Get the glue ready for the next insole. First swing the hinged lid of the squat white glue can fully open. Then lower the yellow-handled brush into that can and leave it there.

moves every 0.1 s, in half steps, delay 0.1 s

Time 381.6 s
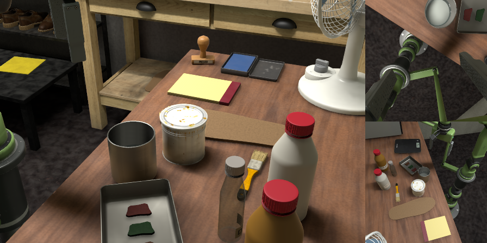C532 R452572418500600500543500410104

hold
R508504502500506500500
R522510507501516502500
R541520514502530503500
R558528519503542505500
R572536521503554505500
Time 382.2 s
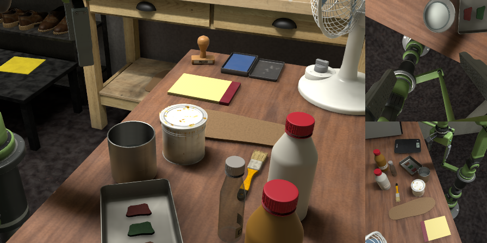C532 R456574419499600501533501406104

R578538523503558505500
R581538523502560506500
R582538525503560508500
R580540526503560508500
R579540524500560507500
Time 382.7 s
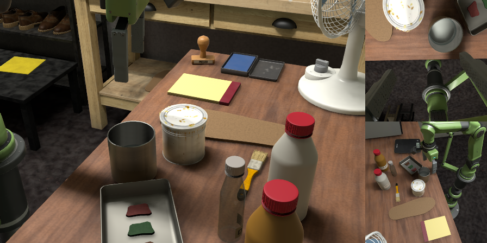C532 R478585426494600505479504402104

R578540523500558507500
R572542521500556507500
R557544517500546507500
R536544510501532504500
R516532506501516502500
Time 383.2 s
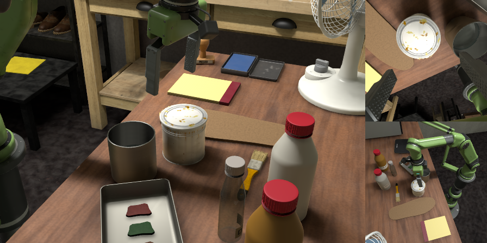C532 R495596431490599509437500422104

R506516501500506500500
hold
hold
R500502500
R503516498
R507534496
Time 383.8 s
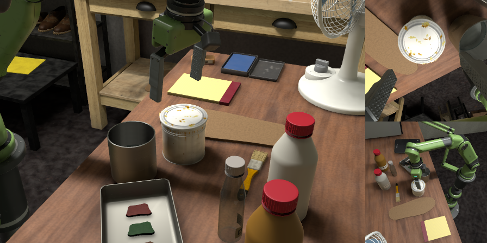C532 R497599431490599509433500425104

R510550493
R510554493
R510550493
R508542494
R507534496
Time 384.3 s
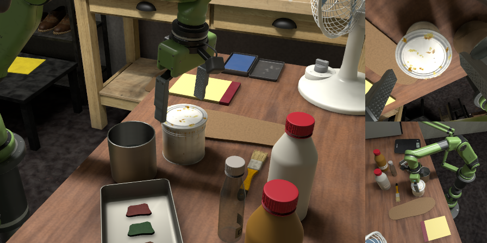C532 R498609430490599509433500425104

R505526497
R503516498
hold
hold
R500498500500500500489
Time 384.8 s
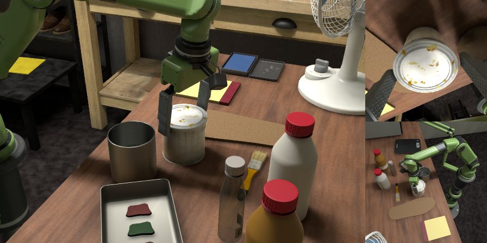C532 R500616429490599509433500425104

hold
hold
hold
hold
hold
R498490501498500497500
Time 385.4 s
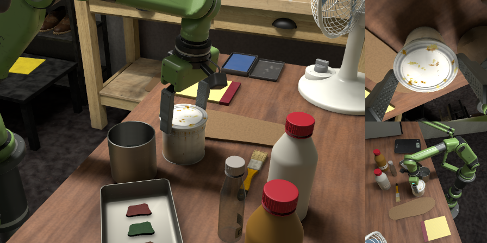C532 R500616429490599509433500425094

R497478502493500493500
R493468504491500489500
R489464509489500488500
R483464514487500485500
R481468518483500482500
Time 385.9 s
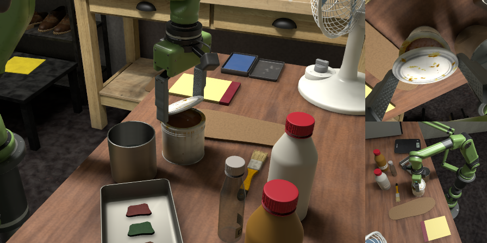C532 R499610430496600503433500425095

R482476517480500477500
R486484514477500472500
R488488511476500471500
R489490509474500469500
R491492508473500470500
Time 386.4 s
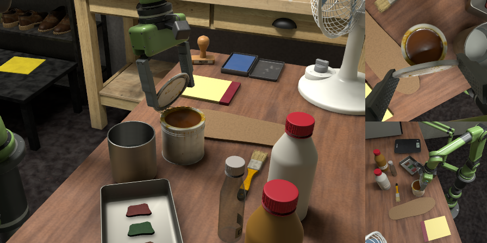C532 R494605434520597483433500425094

R491494508473500470500
R492494506473500470500
R490496507473502470500
R491496508473502470500
R491498508474500469500
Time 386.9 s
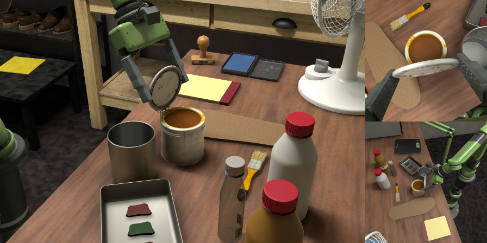C532 R492604436543581460433499426094

R489498509474500469500
R488500511473500470500
R486504512476500471500
R486508514478500474500
R484516516485500481500
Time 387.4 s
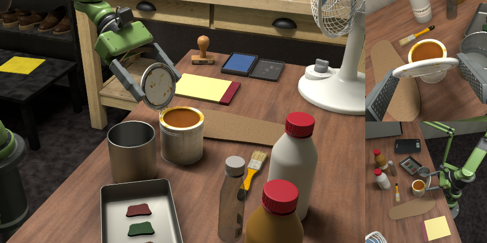C532 R489604439562556445434500425094

R482524517491500489500
R483532514497502495500
R485538513499502498500
R488538508
R493534504500500500509
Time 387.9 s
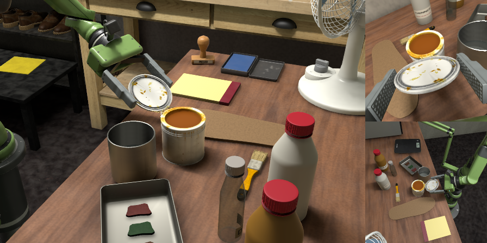C532 R484610443566547441433500425095

R497520502
hold
hold
hold
hold
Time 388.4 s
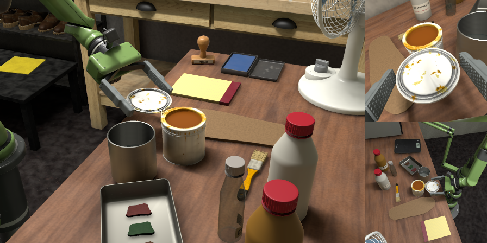C532 R484614443566547441434500425104

hold
hold
R500500500500500500486
hold
hold
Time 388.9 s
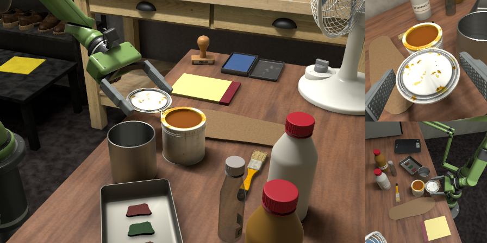C532 R484614443566547441433500425100

hold
hold
hold
R500500500500500500510
hold
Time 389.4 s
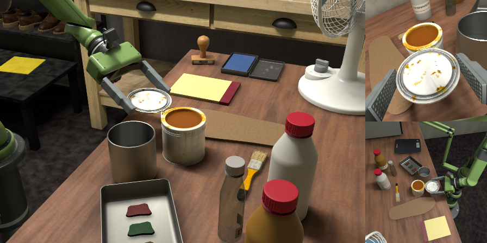C532 R484614443566547441433500425093

hold
hold
hold
hold
hold
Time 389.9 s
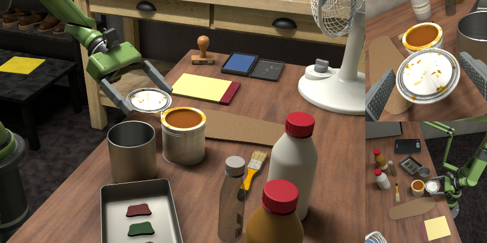C532 R484614443566547441433500425104

hold
R494482506501500502500
R488464511501498504500
R487452509499494510500
R494454499498492516500
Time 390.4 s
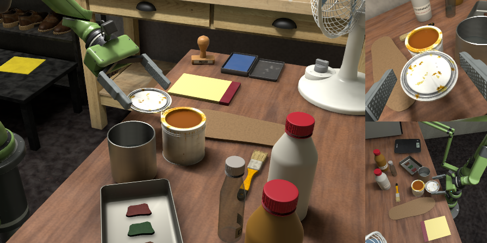C532 R482609445566548442434499425104

R509462482497488524500
R523472466496482529476
R529478454497478531500
R531482453497476531500
R532482454497474531500
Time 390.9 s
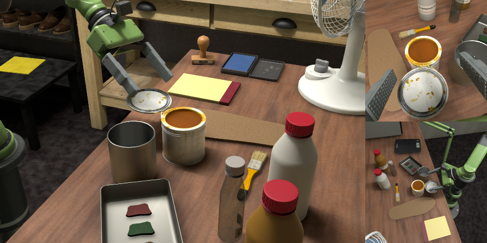C532 R486601437561562450448483416100

R532484454497474531500
R530488456498474530500
R530492456498472530500
R530494458499470527500
R531498460499468527500
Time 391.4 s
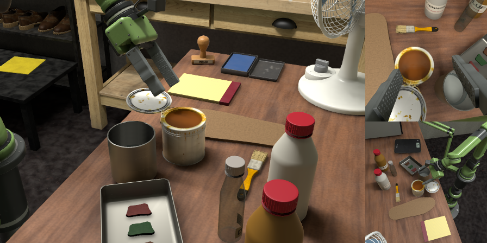C532 R494598426552576462474472408080

R529502461501468526500
R529506461501468526500
R528508462502468525500
R529512464503466522500
R529516464503466522500
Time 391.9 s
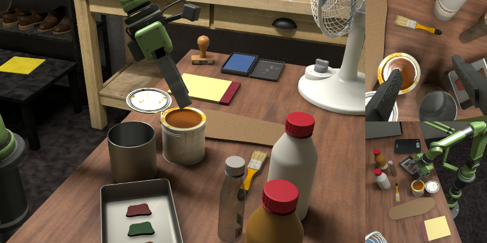C532 R502599416542588477507472404080

R529520464504466521500
R530522466505464518500
R528524467505464518500
R527528468507464517500
R527532468508464516500
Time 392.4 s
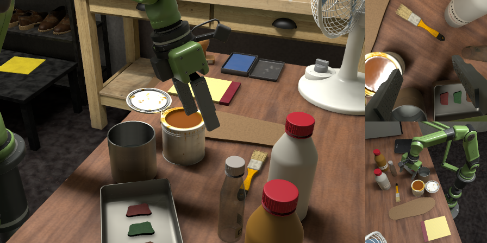C532 R509604407531595493540480411080

R528534469509464513500
R529536471509464513500
R529540471511462512500
R528544469509464511500
R523546477510470508500
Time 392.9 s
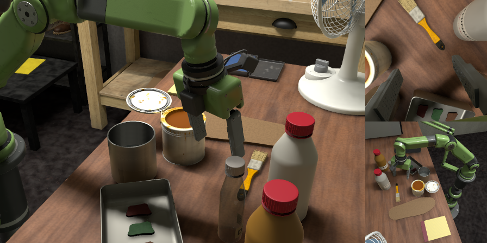C532 R516614399518598510568494427080

R519540485508478504500
R512524492504488502500
hold
hold
R500500500500500500500
